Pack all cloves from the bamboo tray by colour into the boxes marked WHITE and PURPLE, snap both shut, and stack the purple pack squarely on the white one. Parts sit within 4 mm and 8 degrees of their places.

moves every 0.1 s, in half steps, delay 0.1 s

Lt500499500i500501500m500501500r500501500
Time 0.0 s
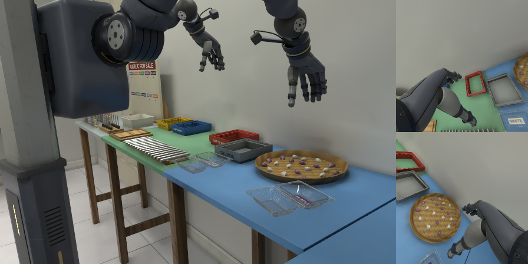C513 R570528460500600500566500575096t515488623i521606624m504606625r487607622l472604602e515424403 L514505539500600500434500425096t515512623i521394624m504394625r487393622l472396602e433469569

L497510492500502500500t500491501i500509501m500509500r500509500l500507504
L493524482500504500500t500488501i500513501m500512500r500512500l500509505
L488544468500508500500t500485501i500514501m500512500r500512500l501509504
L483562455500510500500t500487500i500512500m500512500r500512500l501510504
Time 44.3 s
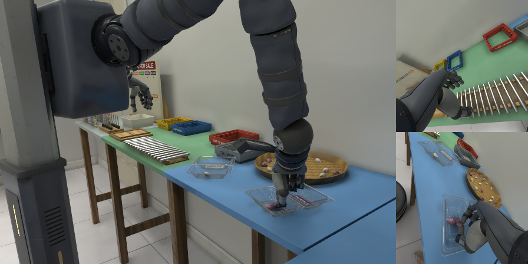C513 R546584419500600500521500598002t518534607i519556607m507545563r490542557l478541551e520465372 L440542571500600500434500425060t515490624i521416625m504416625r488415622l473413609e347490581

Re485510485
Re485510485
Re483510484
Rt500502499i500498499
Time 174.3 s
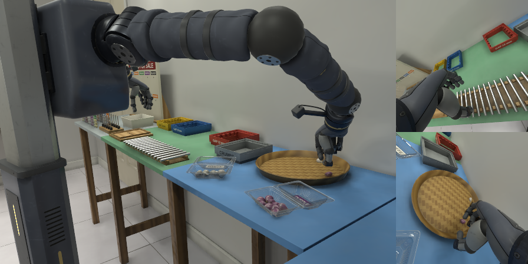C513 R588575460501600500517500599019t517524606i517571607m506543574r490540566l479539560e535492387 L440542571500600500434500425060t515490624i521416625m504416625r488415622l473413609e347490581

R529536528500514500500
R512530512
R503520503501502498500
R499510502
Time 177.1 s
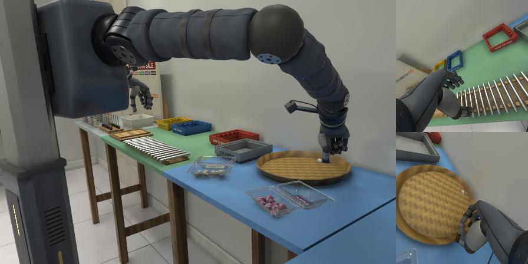C513 R587574457497600493546507588002t518534605i518559608m507543566r490541558l479540553e534490385 L440542571500600500434500425060t515490624i521416625m504416625r488415622l473413609e347490581

R448498444493536506500t500503499m500501499r500501499l500501499
R449500443494536504500
R447500442496538505500e464462462
R445500441498538504500
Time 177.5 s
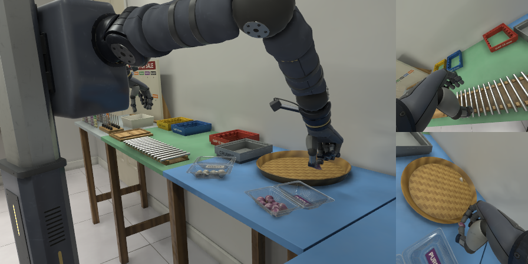C513 R575573444492599490568513572002t518534606i518558608m507544564r490542557l478541552e527480376 L440542571500600500434500425060t515490624i521416625m504416625r488415622l473413609e347490581

R447500442500538500500
R446502439501536498500
R447500442504536495500
R447500442505536493500
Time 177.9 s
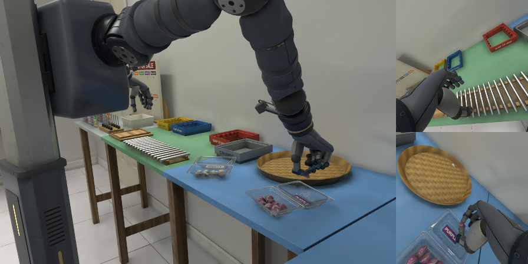C513 R563573431490599493585512551002t518534606i518558608m507544564r490542557l478541552e518472369 L440542571500600500434500425060t515490624i521416625m504416625r488415622l473413609e347490581

R447502442503536493500
R448506444504534491500
R451512448502532490500
R460524456502528490500e457526474
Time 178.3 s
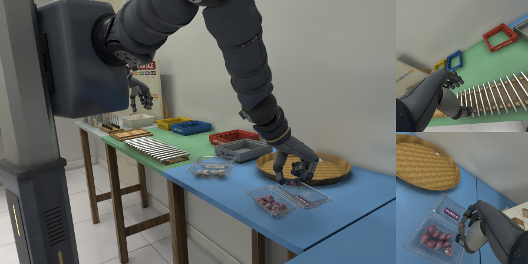C513 R552574419496600499596505527002t518534606i518558608m507544564r490542557l478541552e506470361 L440542571500600500434500425060t515490624i521416625m504416625r488415622l473413609e347490581

R470532469501520492500e471532481
R483534484502510496500
R494532493500504500500
R500520500
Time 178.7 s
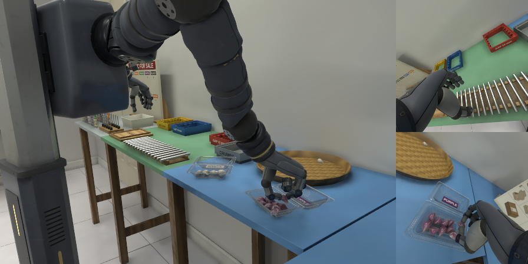C513 R546581413500600501599499514002t518534606i518558608m507544564r490542557l478541552e499475357 L440542571500600500434500425060t515490624i521416625m504416625r488415622l473413609e347490581

hold
hold
hold
R500498500t500501500i500497499
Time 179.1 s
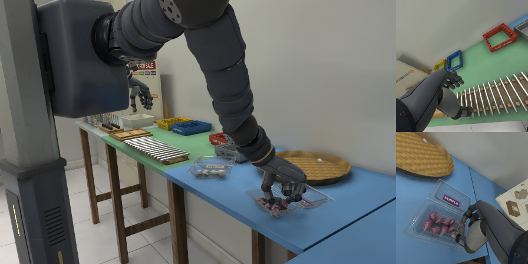C513 R546582413500600500599500514002t518534606i518558608m507544564r490542557l478541552e501477357 L440542571500600500434500425060t515490624i521416625m504416625r488415622l473413609e347490581

R500498500t500501500i500499500
R500496500t500498500i500502500
R500494500t500496501i500504500
R501482503t500495501i500506500
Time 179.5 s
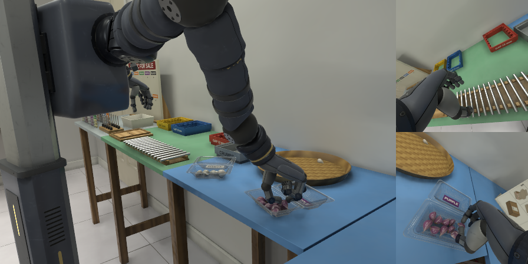C513 R546582413500600500599500514004t518533606i518559608m507544564r490542557l478541552e501476357 L440542571500600500434500425060t515490624i521416625m504416625r488415622l473413609e347490581

R506468511500502500500t499491501i498511500m500499505r500500503l501498503
R525464537500506500500m500500506r500499504
R542470564500512500500m500500506l500499505
R553480582500514500500t500499499m500500505r500498504
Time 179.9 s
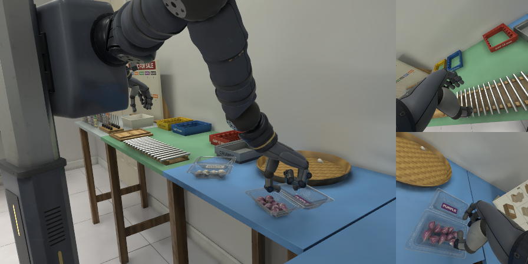C513 R550575419500600500599500511018t517524607i517570608m507544569r490541560l479539555e502474358 L440542571500600500434500425060t515490624i521416625m504416625r488415622l473413609e347490581

R557490589500516500500m500500504l500500504
R556496590500516500500r500499503
R556498590500516500500r500500502
R556498590500516500500
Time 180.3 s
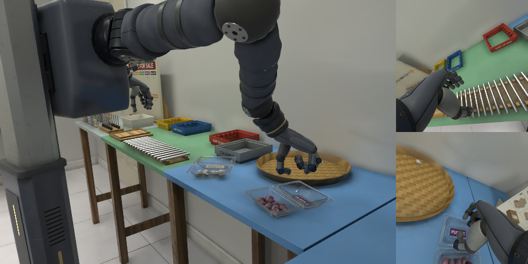C513 R562573438500600500600500499019t517524606i517571608m507544574r490539564l478539559e520482369 L440542571500600500434500425060t515490624i521416625m504416625r488415622l473413609e347490581

R558498591500514500500r500501501
R557500589498514499500r500501501
R557500589499516497500
R557498589501516498500e551514597
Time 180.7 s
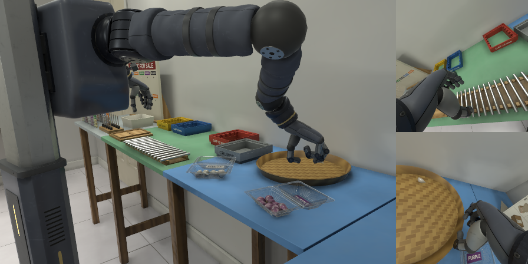C513 R577573460500600500599500485019t517524606i517571608m507544574r490540566l478539559e538490392 L440542571500600500434500425060t515490624i521416625m504416625r488415622l473413609e347490581

R556498590500516500500e543512600
R557498589500516500500e536516603
R555506588500516500500e527518603
R555510588501514498500e520518605
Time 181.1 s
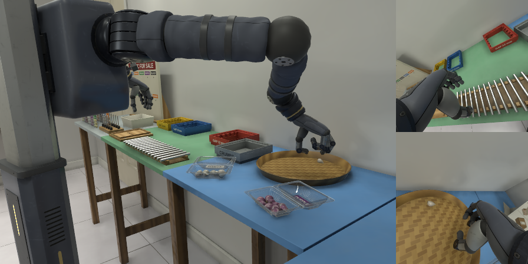C513 R588574478499600500597501475019t517524606i517571608m507544574r490540566l478539559e545492409 L440542571500600500434500425060t515490624i521416625m504416625r488415622l473413609e347490581

R552518582501514498500e511518603
R545524568501512498500
R533532549500508500500
R518534528498504499500
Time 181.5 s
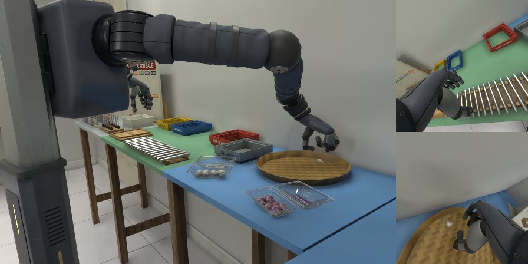C513 R598578494499600500594501465019t517524606i517571608m507544574r490540566l478539559e548496432 L440542571500600500434500425060t515490624i521416625m504416625r488415622l473413609e347490581

R509528510501502498500
R504516502
R500508500
hold
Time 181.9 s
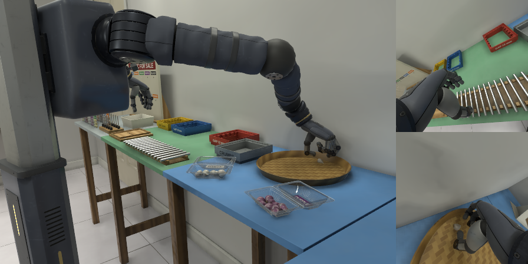C513 R600583497500600500593500464019t517524606i517571608m507544574r490540566l478539559e547500439 L440542571500600500434500425060t515490624i521416625m504416625r488415622l473413609e347490581

hold
hold
R500512500500492500500t501505500i501494499
R499526502500486500500
R499528502500488500500t500504500i501495500
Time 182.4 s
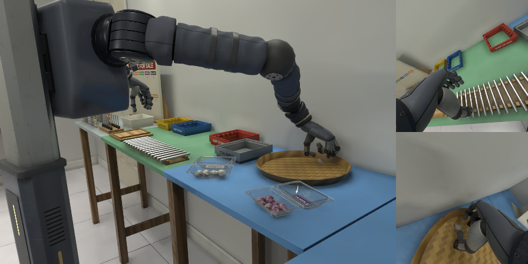C513 R600584497500600500594500466017t517525606i517569608m507544574r490540566l478539559e547501439 L440542571500600500434500425060t515490624i521416625m504416625r488415622l473413609e347490581

R499520502i501495500
R500510500500498500500t500501500i501495500
Rt500502500i500495500
Rt500503500i500496500
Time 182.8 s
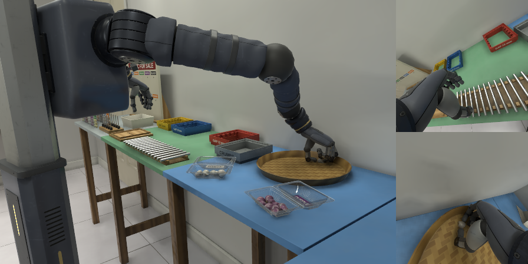C513 R600588498500600500596500472009t517529606i518562607m507544574r490540566l478539559e546503439 L440542571500600500434500425060t515490624i521416625m504416625r488415622l473413609e347490581

Rt500504500i500496501
Rt500501500i500500501
Rt500501499i500498499m500500499r500500499
Rt501503498i501497498m500500497r500500497l501500497
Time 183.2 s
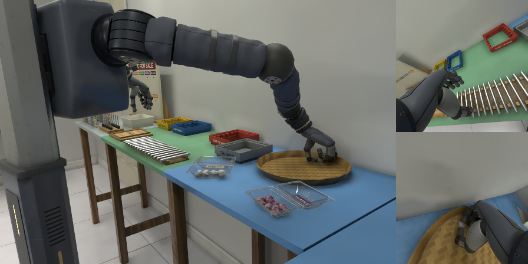C513 R600588498500600500596500472006t517531607i518560608m507544574r490540566l478539559e546503439 L440542571500600500434500425060t515490624i521416625m504416625r488415622l473413609e347490581

R498502499
R497494501t500503499i501496499m500500497r500500497
R497484501m500500497r500500497l500500498
R498464499500498500500t499503499i501494498m500500497l500500498
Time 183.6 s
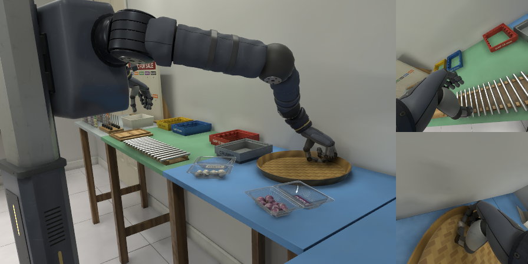C513 R600588498500600500596500472004t519533606i519560608m507544571r490540563l479539557e547503438 L440542571500600500434500425060t515490624i521416625m504416625r488415622l473413609e347490581

R493450497500494500500m500500497r500500497l500501498
R476444496500484500500e507464459
R457448494500472500500m500500497r500501498l500501498e506462450
R448466490500466500500
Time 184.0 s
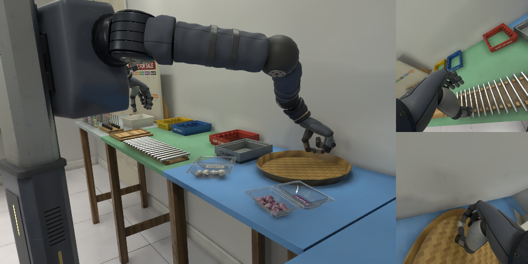C513 R597578497500600500598500478004t518533606i519559609m507544567r490540559l479540554e548497433 L440542571500600500434500425060t515490624i521416625m504416625r488415622l473413609e347490581

R445482491500464500500
R445494491500464500500m500501498r499501499l500501499
R445498491499464502500
R444500493499464502500
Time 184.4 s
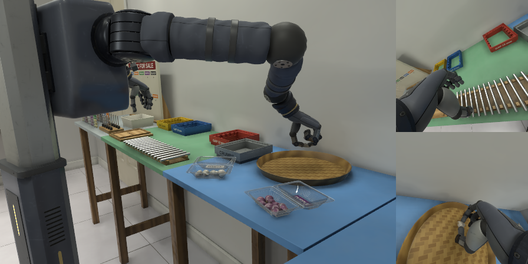C513 R585573495501600500600499504004t518533606i519559609m507544564r490541558l478541552e548493421 L440542571500600500434500425060t515490624i521416625m504416625r488415622l473413609e347490581

R444500493500464500500i501494496r500501499
R443500490500462500500
R445500491499462502500
R445500491501464503500
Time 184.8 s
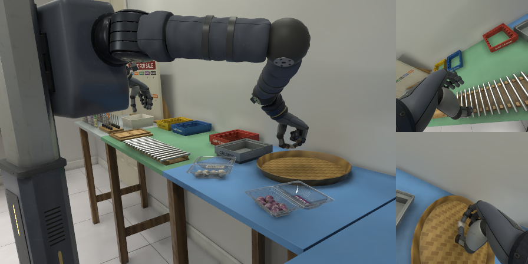C513 R573573494501600500595499532004t518533606i519559608m507545563r490542557l478542552e546492411 L440542571500600500434500425060t515490624i521416625m504416625r488415622l473413609e347490581

R445500491502464501500
R445500491500464500500
R444500493500464500500
R444500493500464500500
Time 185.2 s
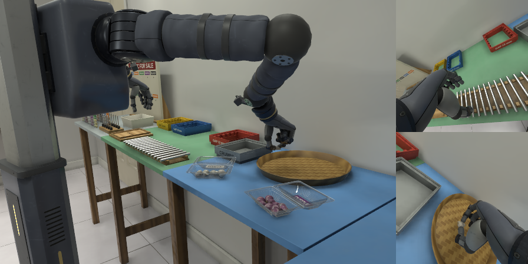C513 R561573492500600500582500557004t518533606i519559608m507545563r490542557l478542552e543491404 L440542571500600500434500425060t515490624i521416625m504416625r488415622l473413609e347490581

R445500491500464500500
R445500491499464502500e493488477
R445500491501464503500
R444500493502464501500
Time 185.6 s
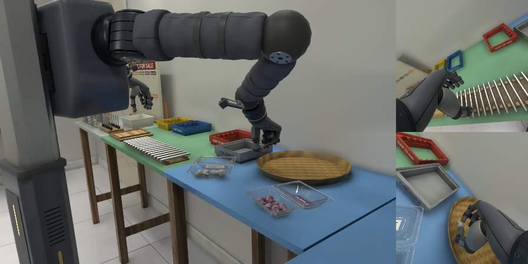C513 R549573490501600500564500577004t518533606i519559608m507545563r490542557l478542552e541490398 L440542571500600500434500425060t515490624i521416625m504416625r488415622l473413609e347490581

R443502490500464500500
R445500491500462500500
R447500492499464502500
R444500493499464502500
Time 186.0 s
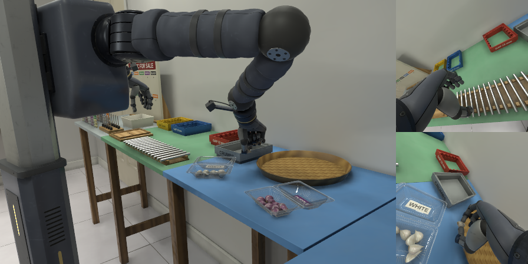C513 R536573488501600500539500592004t518533606i519559608m507545563r490542557l478542552e539489394 L440542571500600500434500425060t515490624i521416625m504416625r488415622l473413609e347490581

R444500493500464500500t500502500
R445500491500464500500
R445500491500464500500
R445500491499464502500
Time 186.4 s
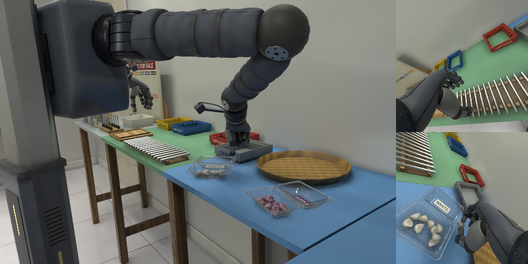C513 R524573486501600500513500599005t518532607i519559608m507545563r490542557l478542552e539489392 L440542571500600500434500425060t515490624i521416625m504416625r488415622l473413609e347490581

R445500491499464502500
R444502493500462500500
R444504493500462500500
R445508491499464502500
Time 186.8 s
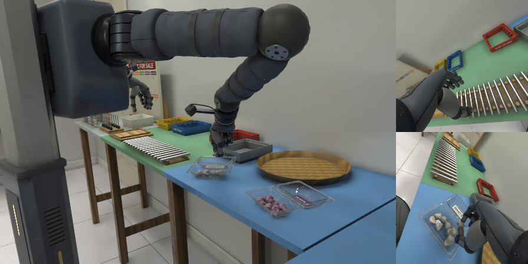C513 R512573485501600500485500599005t518532607i519559608m507545563r490542557l478542552e539489393 L440542571500600500434500425060t515490624i521416625m504416625r488415622l473413609e347490581

R449516493500466500500
R457530494500472500500
R467540494499480502500
R484540497500490500500
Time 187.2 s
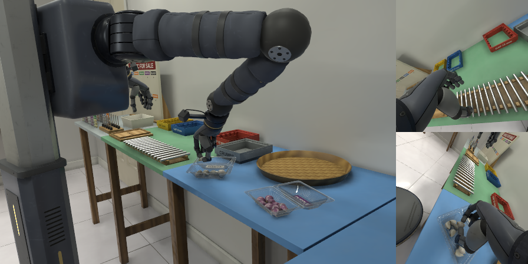C513 R501577483501600500460500592005t518532607i519559608m507545563r490542557l478542552e541490398 L440542571500600500434500425060t515490624i521416625m504416625r488415622l473413609e347490581

R494532499
R498518499
hold
hold
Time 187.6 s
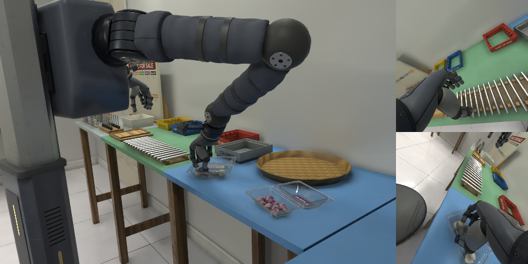C513 R498584482501600500456500590005t518532607i519559608m507545563r490542557l478542552e543494402 L440542571500600500434500425060t515490624i521416625m504416625r488415622l473413609e347490581

R502498501i500495498
R502496501t500501499i500498499
Rt500499500i500501500
R498494499t500497500i500502499
R500480500t500496502i500503500
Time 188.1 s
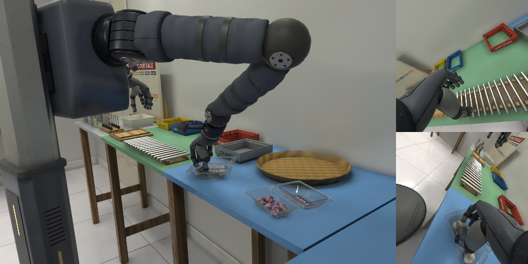C513 R499584483501600500456500590005t518532607i518560608m507545563r490542557l478542552e543493402 L440542571500600500434500425060t515490624i521416625m504416625r488415622l473413609e347490581

R502462505498500499500t500495500i500505500
R507446525491502496500t499493499i499510500m500499505r500500503l500499502e505488513
R510438546480504491500t499495499i499508500m500500506r500499504l501497503
R516454564473504488500i499505500m500500506r500499503l500499503
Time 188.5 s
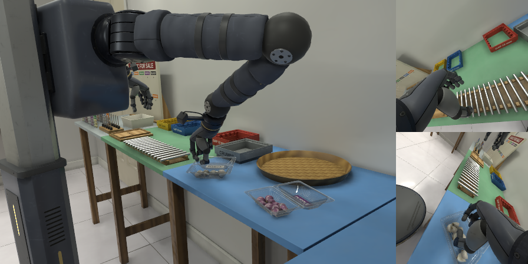C513 R499576485502600497457503590015t518526607i518566608m507545564r490542558l478542552e543491402 L440542571500600500434500425060t515490624i521416625m504416625r488415622l473413609e347490581

R519478576469506486500t499500500i499501500m500500505r500498504l500500502
R520494579467506486500m500499505r500498504l500500502
R520498574467506486500
R518500565473506488500r500500502l500500502e496486618
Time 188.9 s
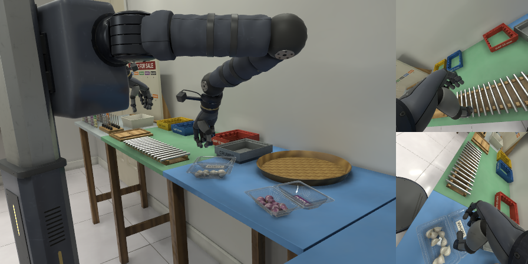C513 R504570501512595471463531587019t517523607i517570608m507544573r490540564l478540556e549487435 L440542571500600500434500425060t515490624i521416625m504416625r488415622l473413609e347490581

R512504553478504490500e490486596
R507510534485502494500r500501502l501500502
R505512518493502497500
R504510506
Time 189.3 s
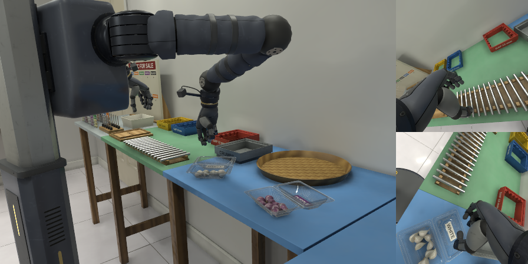C513 R506570510516589457468546583019t517523607i517570608m507544574r490540565l478540558e547486449 L440542571500600500434500425060t515490624i521416625m504416625r488415622l473413609e347490581

Rl500499501
R500502500
hold
hold
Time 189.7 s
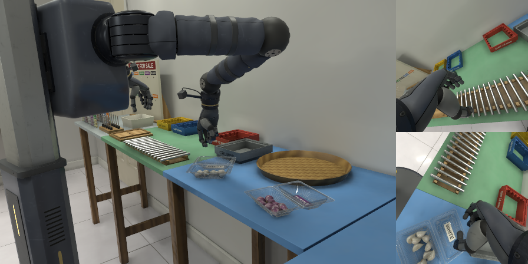C513 R507572511517589456468547583019t517523607i517570608m507544574r490540566l479539560e547487450 L440542571500600500434500425060t515490624i521416625m504416625r488415622l473413609e347490581

hold
R500506500t500496500i500504500
R500512500t498489505i498512506
R500514500t498487508i499511507
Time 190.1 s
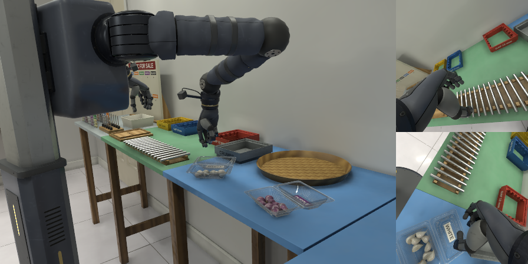C513 R507572511517589457468546583020t517522607i517571608m507544574r490540566l478539560e547487450 L440542571500600500434500425060t515490624i521416625m504416625r488415622l473413609e347490581

R500514500i499508506
R498514499t499496503
R498514499t500499501
R500518500
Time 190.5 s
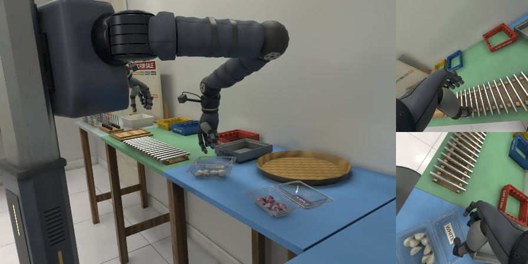C513 R507575511517588456468547583039t515510615i515583616m507544574r490540566l478539560e547489451 L440542571500600500434500425060t515490624i521416625m504416625r488415622l473413609e347490581

R501520498
R500522496
R499520493
R497512488
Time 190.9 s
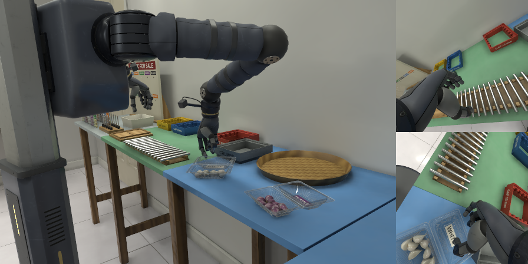C513 R507580511517588456468547583039t515510615i515584616m507544574r490540566l478539560e546491451 L440542571500600500434500425060t515490624i521416625m504416625r488415622l473413609e347490581

R496500483
R497486488
R498474495498498499500
R499472497498494499500
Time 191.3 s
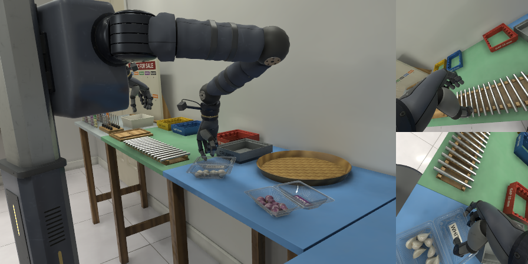C513 R506580508517589457468546583039t515510615i515584616m507544574r490540566l478539560e547491449 L440542571500600500434500425060t515490624i521416625m504416625r488415622l473413609e347490581

R503476499500490500500
R503476497500486500500
R502474495500484500500e502480496
R501472494500482500500e502476495
